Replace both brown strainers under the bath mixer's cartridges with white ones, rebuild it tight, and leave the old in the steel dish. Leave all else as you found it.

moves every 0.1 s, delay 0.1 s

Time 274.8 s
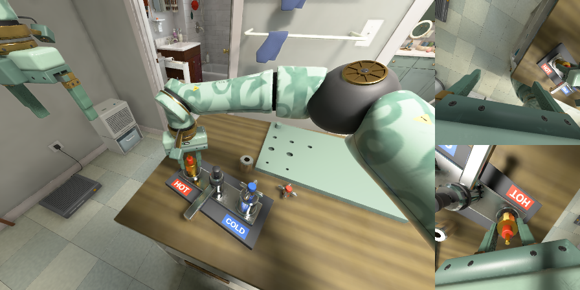C544 R479594323500600500402500478040e545525296 L416547322500600501600500491110e375514266

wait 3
R500500499500520500500e501504501
R500500499500541500500
R500500499501549500500
R500501499501550500500
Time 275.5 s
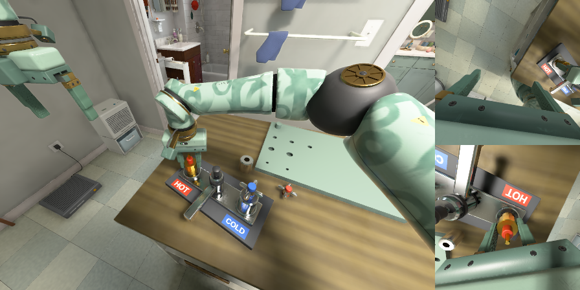C544 R479594323500600500400500506040e545526297 L416547322500600501600500491110e375514266

R499501499501550500500
R499501499501550500500
R499501499501550501500
R499501499501550501500e503507502
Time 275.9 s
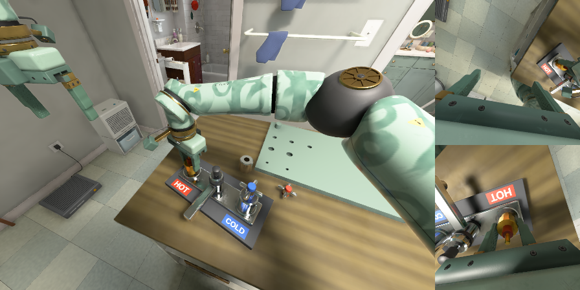C544 R479594323500600500430500572040e545527297 L416547322500600501600500491110e375514267

R499501499501549501500
R499501500501550501500
R499501500501550501500
R499501500501550501500
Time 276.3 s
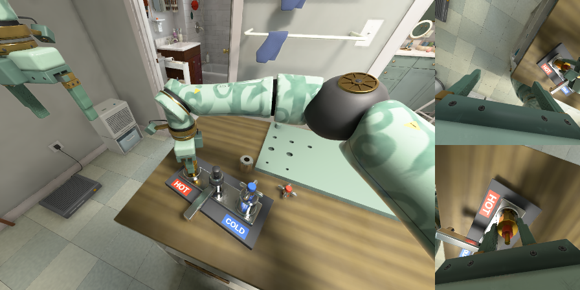C544 R479594323500600500496501600040e546529297 L416547322500600501600500491110e375514266

R499501500501550501500
R499501500501550500500
R499501500501550500500
R499501500502548500500e501509502
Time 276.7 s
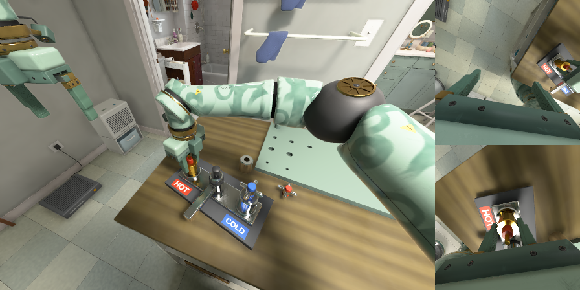C544 R479594323500600499564501577040e546531298 L416547322500600501600500491110e375514267

R499501500502539500500
R499501500501529500500
R499501500501523500500
R499501500501522500500
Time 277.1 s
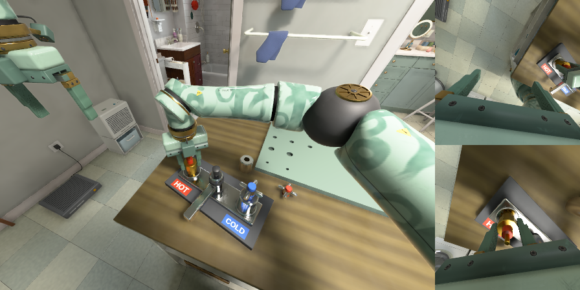C544 R479594323500600499596501529040e547533298 L416546322500600501600500491110e375514266

R499501500501522500500
R499501500501523500500
R499501500501523500500
R499501500500522500500
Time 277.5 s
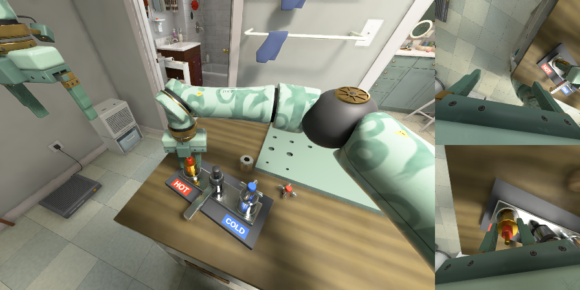C544 R479594323500600500600500497040e547534298 L416546322500600501600500491110e375514266

R499501500500522500500
R499501500500523500500
R499501500500523500500
R499501499500523499500
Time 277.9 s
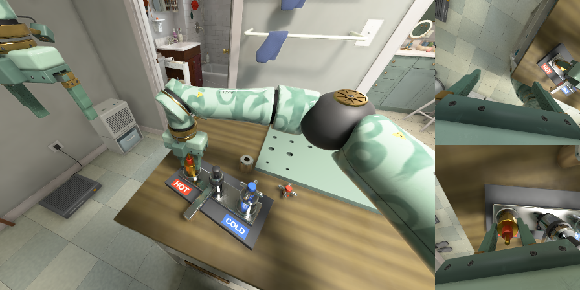C544 R479594324499600500593501464040e547535298 L416546322500600501600500491110e375514266

R500500500500500500500
hold
hold
hold
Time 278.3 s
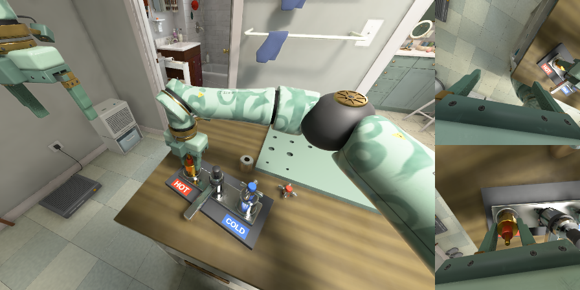C544 R479594324499600500589500455039e548535299 L416547322500600501600500491110e375514266

hold
R499500499500499500500
R499500499500502500500
R499500499500506500500
R500500500500509500500
R500500500500510500500
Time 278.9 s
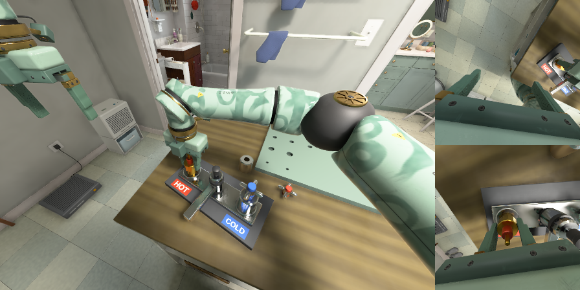C544 R479594323499600500589500454039e547535298 L416546322500600501600500491110e375514266

R500500500500508500500
hold
hold
R499500499500503500517
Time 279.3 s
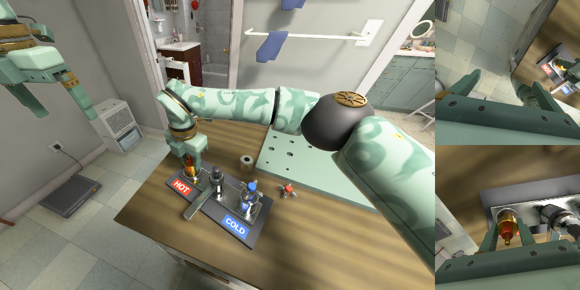C544 R479594323499600500585500448039e548536298 L416546322500600501600500491110e375514266

hold
hold
R500499500
R501498500
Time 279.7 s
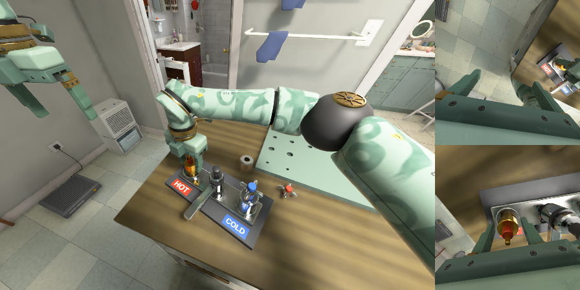C544 R479594323499600500584500446056e548536298 L416547322500600501600500491110e375514266

R501491500
R500483499
R500476499
R500473499
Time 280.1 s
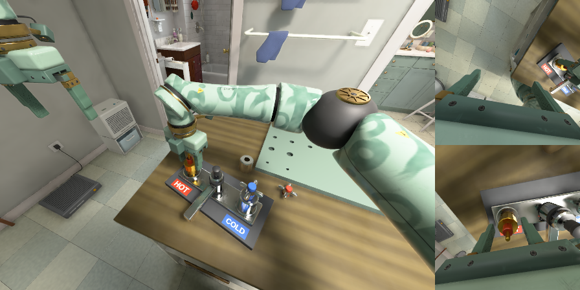C544 R479591323499600500584500446056e548533298 L416547322500600501600500491110e375514266

R500473499
R501475500500499500500
R505481501500496500500
R511487502500493500508
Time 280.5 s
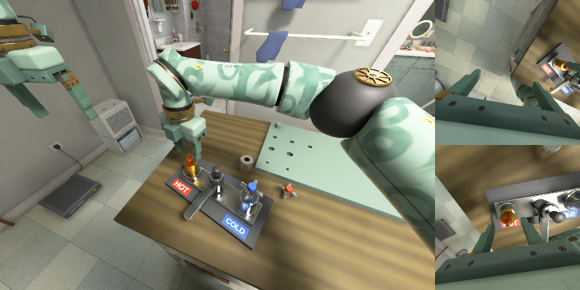C544 R479580323499600500584500446056e547527297 L416547322500600501600500491110e375514266

R521493505500488500500
R530498508500483500500
R538504509500481500500
R542509510500481499500
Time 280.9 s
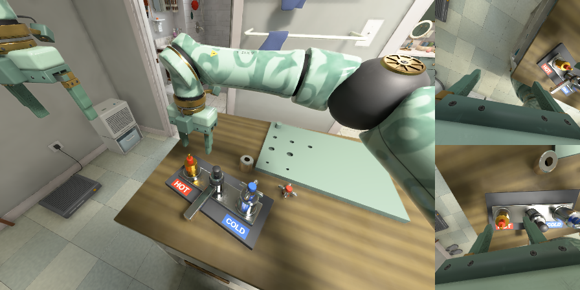C544 R487576326499600500592501461064e555524297 L416547322500600501600500491110e375514266

R544515510499481499500
R544519511499480500500
R544522511500480500500
R543524511500481500500
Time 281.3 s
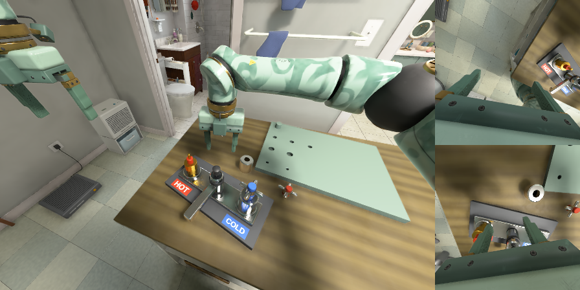C544 R505582330499600500599500489064e571526297 L416547322500600501600500491110e375514266

R539525510500481500500
R534523508500481500500
R525520506500485499500
R515515503500490499500
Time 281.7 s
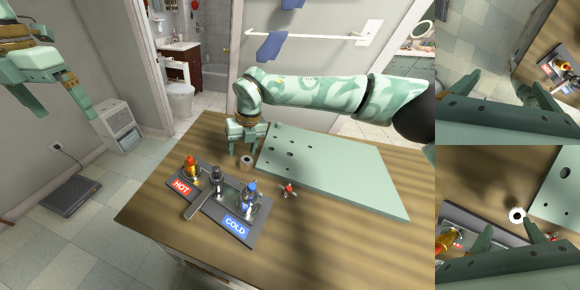C544 R522593335499600500598501518064e583530295 L416547322500600501600500491110e375514266

R507508501
R502502500500499500500
hold
hold
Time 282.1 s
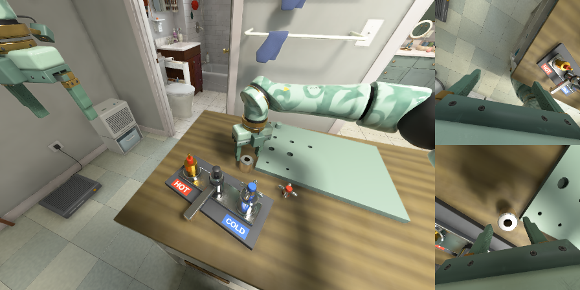C544 R526597336500600500596500527064e586532295 L416546322500600501600500491110e375514266

hold
hold
R500500499
hold
R499500499
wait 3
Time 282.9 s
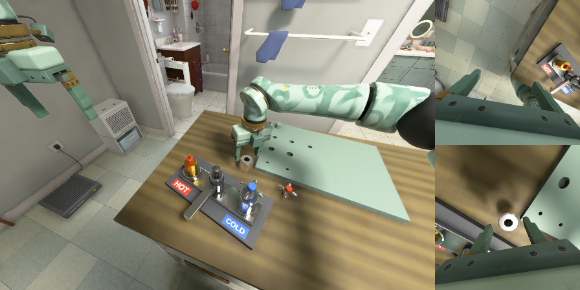C544 R526597336500600500596500526064e586532295 L416547322500600501600500491110e375514266

R502503498
R503508498500501500500
R502517498
R501522499
R500517499
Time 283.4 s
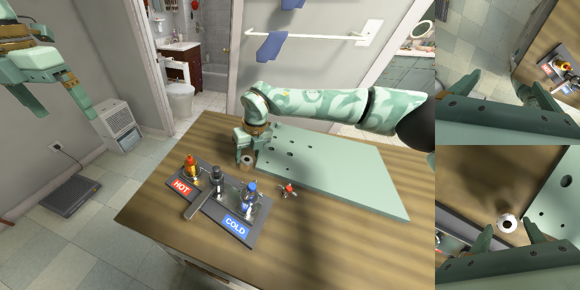C544 R527601335500600500597500526064e586534295 L416546322500600501600500491110e375514266

R500508500
hold
hold
R500499500501500500460
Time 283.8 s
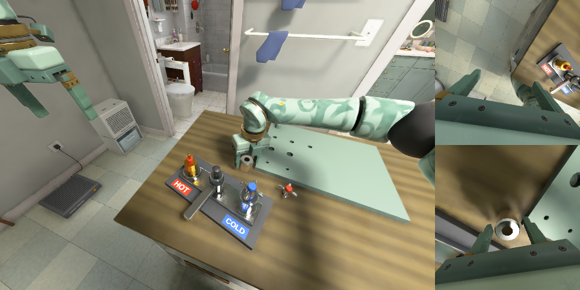C544 R527606335500600500597500526064e586537295 L416546322500600501600500491110e375514266

R500499500501500500460
R500499499500500500460
R500500499500500500490
R500500499500500500490
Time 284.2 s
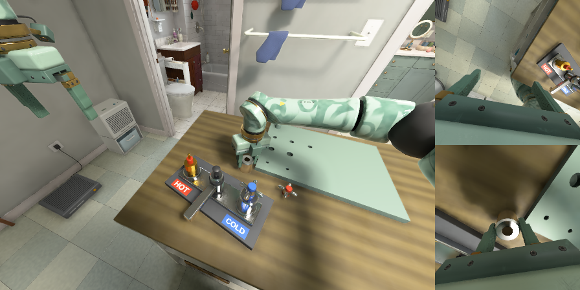C544 R527606335500600500597500526047e586537295 L416547322500600501600500491110e375514266

R500499500500500500490
hold
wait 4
R500490499
R500480499
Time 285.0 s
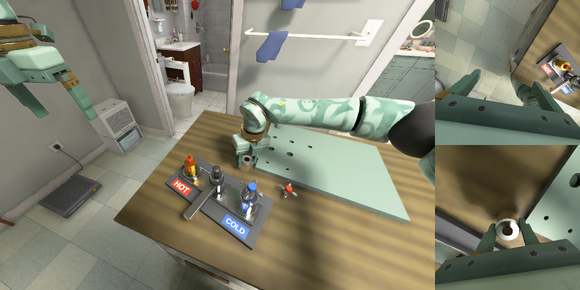C544 R527606335500600500597500526047e586537295 L416547322500600501600500491110e375514266

R496471498500498500500
R489466496500495500500
R478463494500491500500
R469462492500488500500
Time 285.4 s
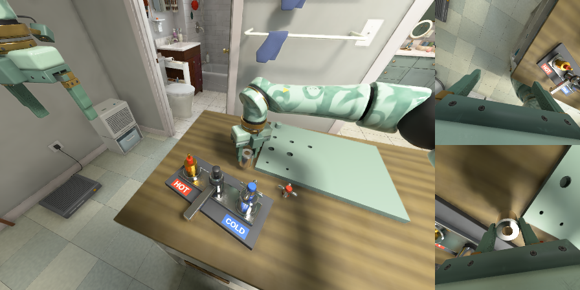C544 R525595335500600500596500529047e585531295 L416546322500600501600500491110e375514266

R462462490500487500500
R458463489500487500500
R457467488500487500500
R457471488500486500500
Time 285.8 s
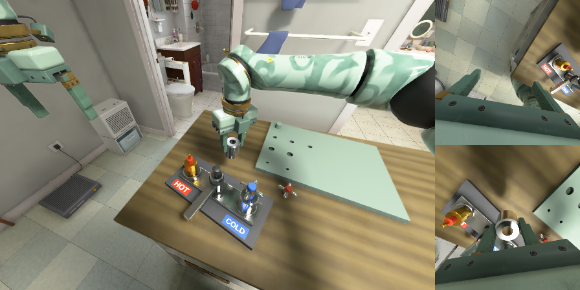C544 R509580331500600500589500546047e573521296 L416547322500600501600500491110e375514266

R456478489500486500500
R457485489500487500500
R460493489500487500500
R465498491501487501500
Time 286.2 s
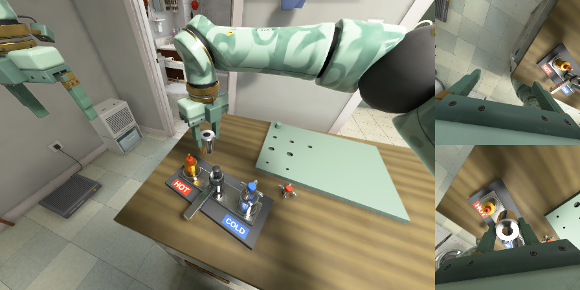C544 R491570326501600500578500563047e556516295 L416547322500600501600500491110e375514266

R475504493501486501500
R485509496500486501500
R494514498500487500500
R499518499500488500500
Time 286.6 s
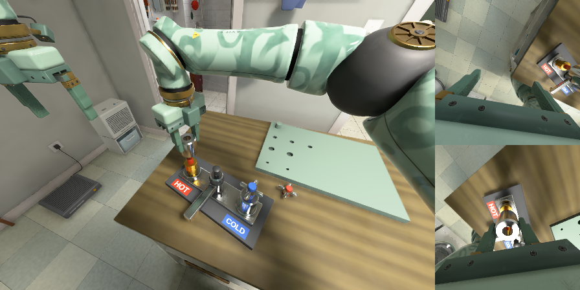C544 R480572323500600500564500577047e546517294 L416547322500600501600500491110e375514266

R501519499500490500500
R501517500500493500500
R500510500500496500500
hold
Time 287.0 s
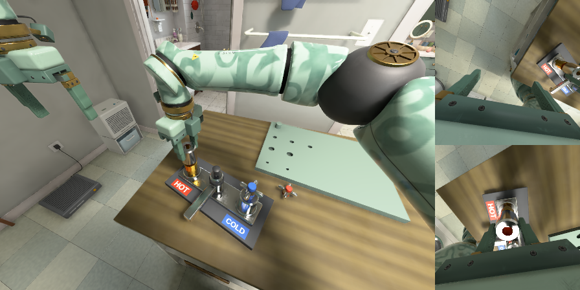C544 R479580323500600500552500586047e546521295 L416547322500600501600500491110e375514266

hold
hold
R501500499
R501503500
R501505500
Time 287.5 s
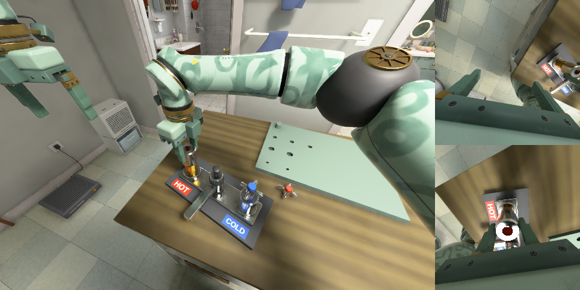C544 R479581323500600500550500586047e547521296 L416547322500600501600500491110e375514266

R501505499
R500505499
R500505500
R500505500
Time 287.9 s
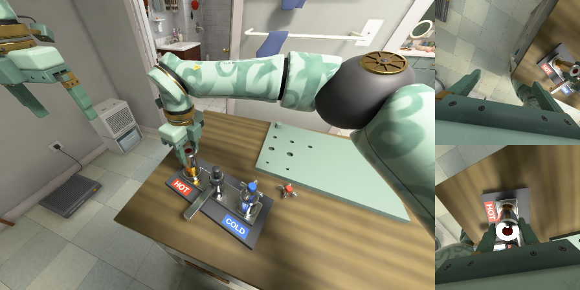C544 R479583323500600500551500586047e547523296 L416547322500600501600500491110e375514266

R501504499
R501504499
R500505500
R500505499
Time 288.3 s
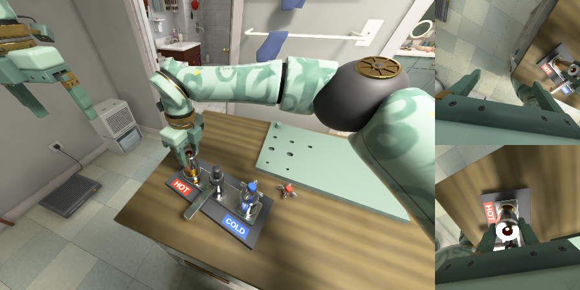C544 R479585323500600500550500586047e547524296 L416547322500600501600500491110e375514266

R500505499e499507502
R500505499
R500505500
R500505499
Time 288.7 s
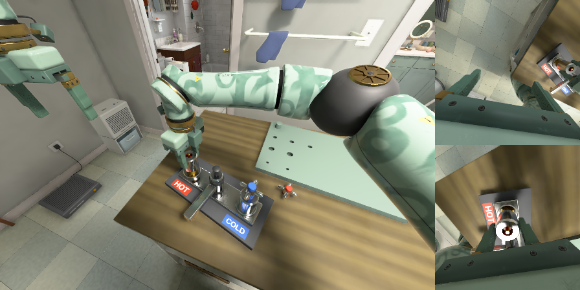C544 R479588323500600500551500586047e547527297 L416547322500600501600500491110e375514266

R500505499
R501505499
R501504500
R501505499
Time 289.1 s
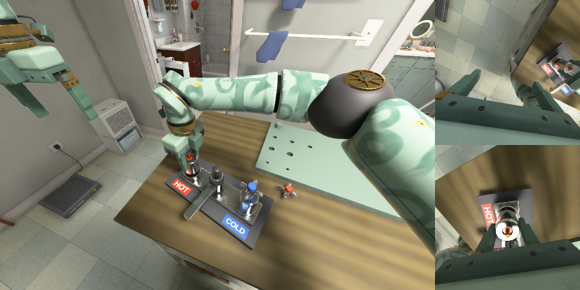C544 R479590323500600500551500586047e547528297 L416546322500600501600500491110e375514266

R500505499
R500505499
R501505499
R501504499
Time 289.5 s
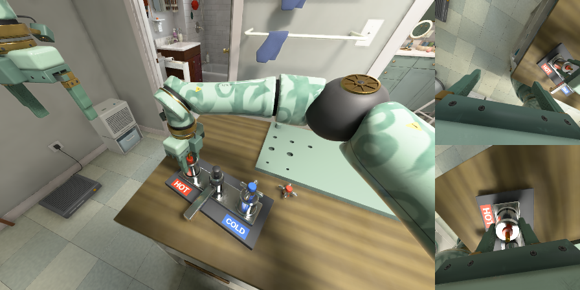C544 R479593323500600500551500586047e547529298 L416546322500600501600500491110e375514266

hold
hold
R500499500
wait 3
R501500499500500500517
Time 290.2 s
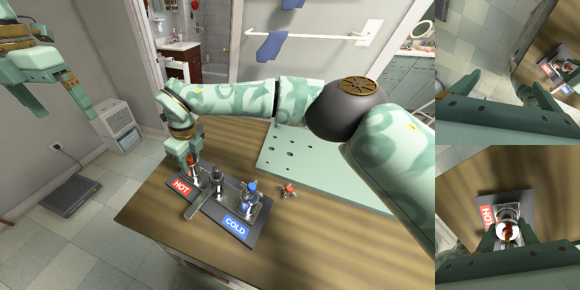C544 R479594323500600500551500586047e547530298 L416547322500600501600500491110e375514266

hold
hold
hold
hold
R500494499
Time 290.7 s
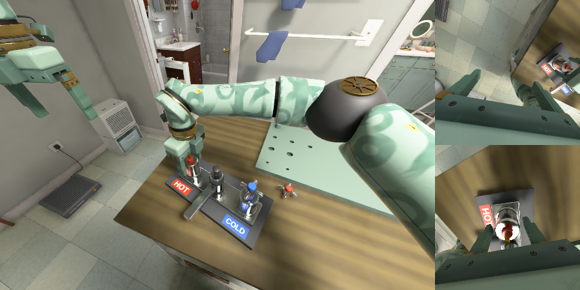C544 R479594323500600500551500586064e547530298 L416546322500600501600500491110e375514266

R500487499
R500480499
R500475499
R500472499
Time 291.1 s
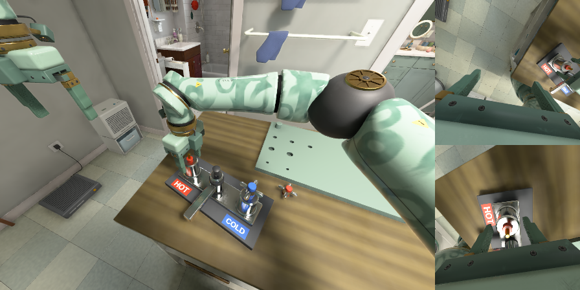C544 R479589323500600500551500586064e547527297 L416546322500600501600500491110e375514266

R500472500
R504475499500499500500
R509478497500497500486
R520482496500494500500
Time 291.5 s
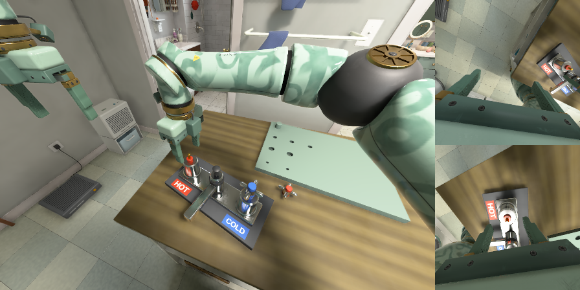C544 R480578323500600500550500587064e547520296 L416547322500600501600500491110e375514266

R530485494499492500500
R538489492499491500500
R543491491499491500500
R545494491500491499500
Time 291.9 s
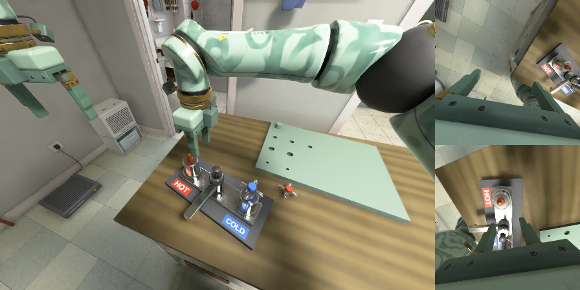C544 R491571321499600500541500591050e560515295 L416547322500600501600500491110e375514266

R545497491500490499500
R545501491499490500500
R545504491499490500500
R546508491499491499500
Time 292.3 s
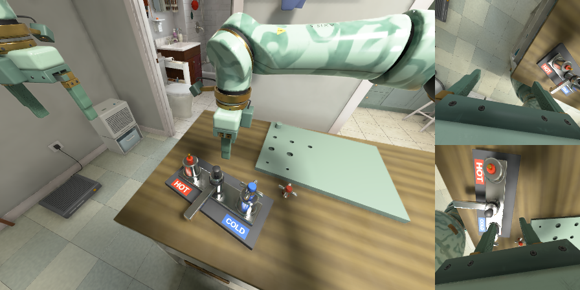C544 R510570318499600501527500596050e579513292 L416546322500600501600500491110e375514266

R545512491499491499500
R545517491499490500500
R545521491499490500500
R545525491500491500500
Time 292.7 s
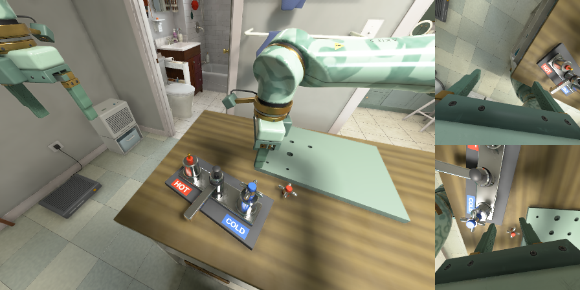C544 R529575314499600500513500599050e596516286 L416546322500600501600500491110e375514266

R544528492500491500500
R541530492499490499500
R537529493499490499500
R528528494500491500500
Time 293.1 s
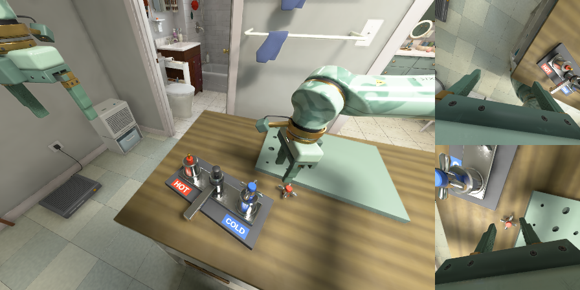C544 R547587311499600500499500600050e612522277 L416546322500600501600500491110e375514266

R518526496500491500500
R509522498500492500500
R503517499500495500500
R500510499500497500500
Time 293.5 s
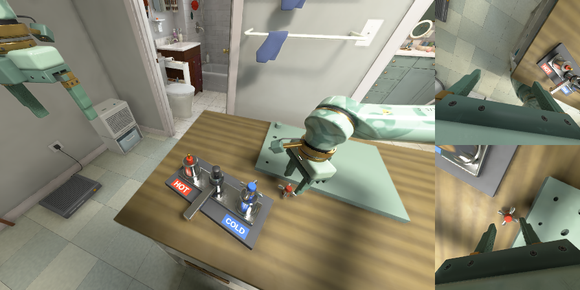C544 R556598309499600500486500599050e618528273 L416546322500600501600500491110e375514266

hold
hold
hold
R499503501500501499500
R499509502
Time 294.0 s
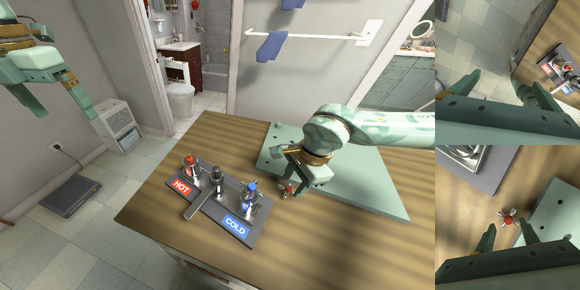C544 R556600309499600500483500599050e618530273 L416546322500600501600500491110e375514266

R499521501
R500529500501500500500
R500522500
R500510499
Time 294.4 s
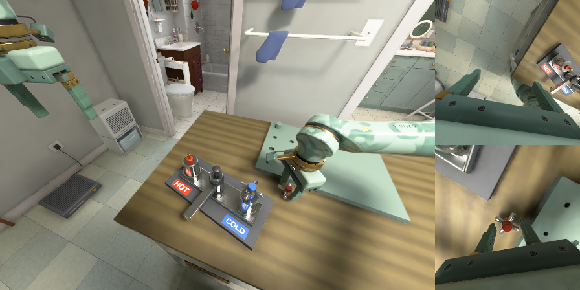C544 R556609310500600500484500599050e617534275 L416546322500600501600500491110e375514266

hold
hold
hold
R500499500500500500460
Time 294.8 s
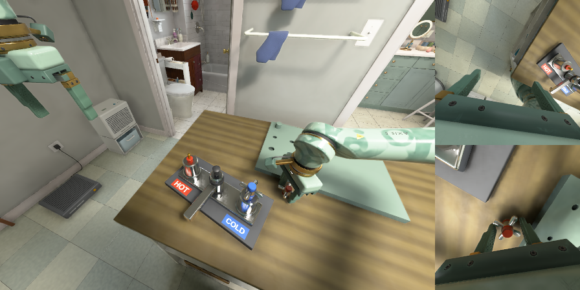C544 R556611310500600501484500599050e617535275 L416546322500600501600500491110e375514266

R500499500500500500460
R500499500500500500460
R500500499500500500490
R500500499500500500490
R500500499500500500490
hold
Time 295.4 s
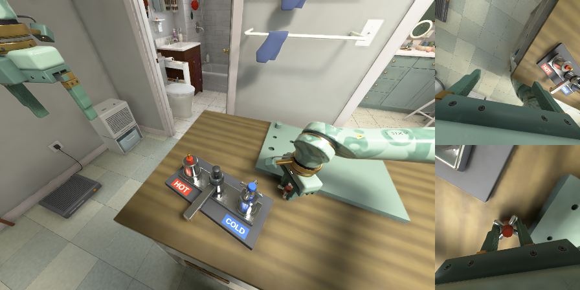C544 R556611310500600501484500599034e617535275 L416546322500600501600500491110e375514266

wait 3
R500489499
R500478499
R500470500
R499466500
